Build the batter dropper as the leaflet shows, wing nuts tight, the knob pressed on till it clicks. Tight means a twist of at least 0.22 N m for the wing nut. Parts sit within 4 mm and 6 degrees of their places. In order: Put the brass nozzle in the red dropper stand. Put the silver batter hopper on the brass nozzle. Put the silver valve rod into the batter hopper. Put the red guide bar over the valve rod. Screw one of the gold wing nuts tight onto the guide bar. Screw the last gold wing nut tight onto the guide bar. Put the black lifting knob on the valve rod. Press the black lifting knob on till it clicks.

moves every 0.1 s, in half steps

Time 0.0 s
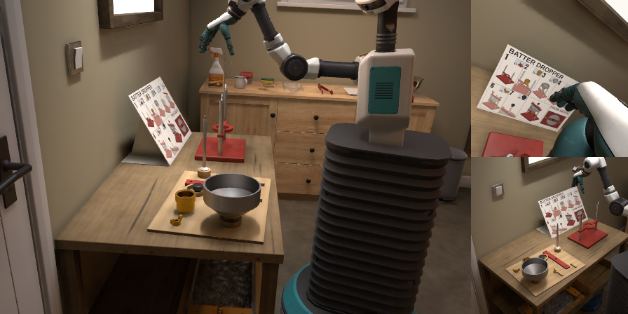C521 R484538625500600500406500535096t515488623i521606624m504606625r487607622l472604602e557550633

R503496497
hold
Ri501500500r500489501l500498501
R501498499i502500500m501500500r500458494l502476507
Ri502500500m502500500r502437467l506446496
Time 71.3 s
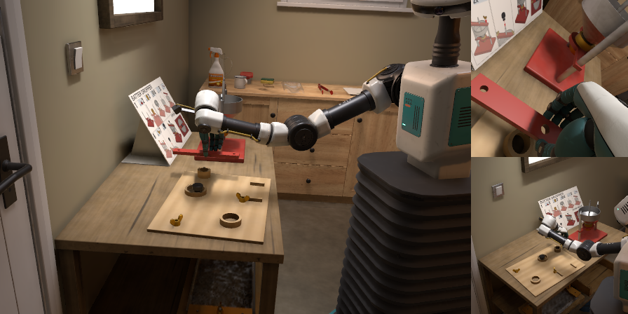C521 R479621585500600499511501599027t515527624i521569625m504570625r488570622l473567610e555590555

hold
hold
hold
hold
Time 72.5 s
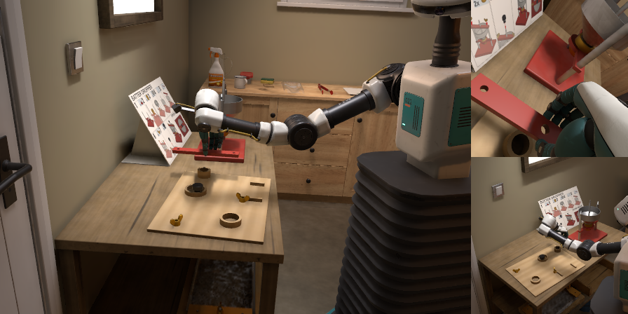C521 R479620584500600500510500599027t515527624i521569625m504570625r488570622l473567610e555590555

R491400522500462503500
R492388527501454501500
R492376536501448501500
R495376544500446500500
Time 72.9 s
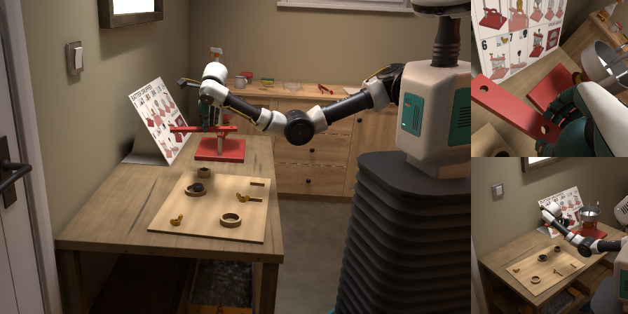C521 R476597590499600500477500597027t515527624i521569625m504570625r488570622l473567610e553587560

R502382552499444501500
R506388562499444501500
R512398570500444500500
R516406576501446501500t501516495m501495499r499497499
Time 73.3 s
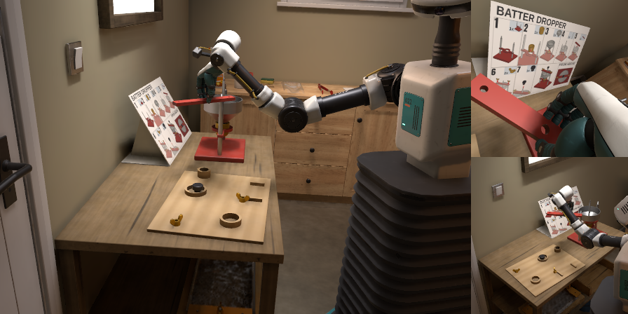C521 R477575603499600499441501581027t515527624i521569625m504570625r488570622l473567610e551579573

R522416584500446503500
R525428589499444501500
R531440597499444501500
R533454604499444501500
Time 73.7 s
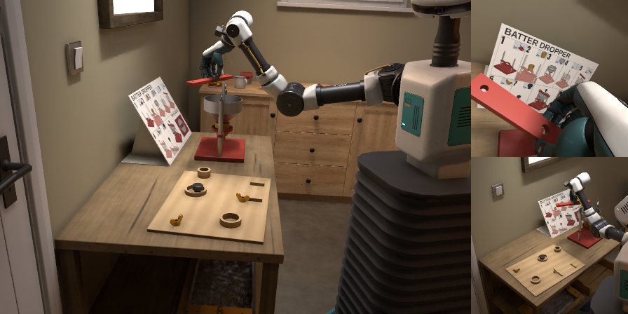C521 R481560622499600498414500551027t516527624i521569625m505569625r487569622l473567610e553571593

R537472611499446501500
R539490613499448501500
R537504603499452501500
R532512587499460501500
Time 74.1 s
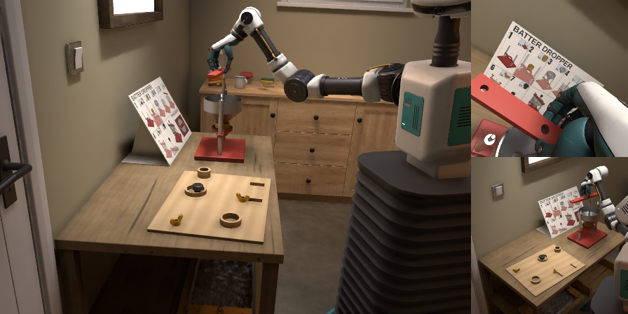C521 R488558642500600497402500520027t516527624i521569625m505569625r486569622l473567610e563563614

R523514561499472501500
R515510537500482500500
R509504516
R506498503501498501500
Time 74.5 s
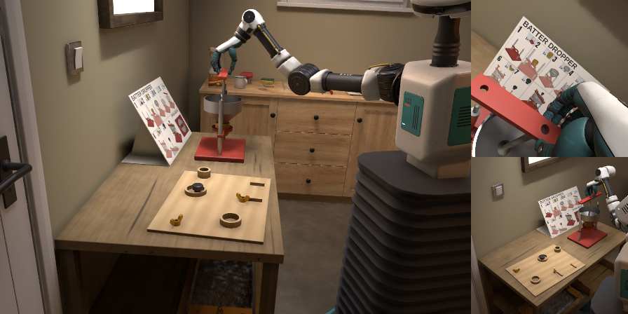C521 R491561655500600496400500501027t516527624i521569625m505569625r486569622l473567610e567558618

hold
hold
R504494498
hold
